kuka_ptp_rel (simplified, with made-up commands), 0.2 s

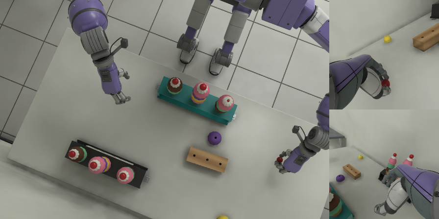R joints 101 63 -48 108 90 -75 29, 522 -199 1046, -11 32 -94, 94 33 0, 59, tips 15 10 124, 24 84 125, 6 84 125, -10 40 66. L joints 69 76 -54 83 91 -37 0, 531 446 800, 0 -17 -99, -100 3 0, 18, tips 15 -30 124, 24 -62 125, 6 -63 125, -10 -40 61. Torso joints 374. Base. Camera 695 16 2256, -12 -5 -99, -37 93 0

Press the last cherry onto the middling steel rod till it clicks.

R: GRIP(59.7)
L: PTP_REL {A1 1.83, A2 2.11, A3 1.73, A4 6.49, A5 0.99, A6 -4.87, A7 -1.13}
L: GRIP(2.8)
L: SET_ring({ring_x 0.0, ring_y 0.0, ring_z -1.6})
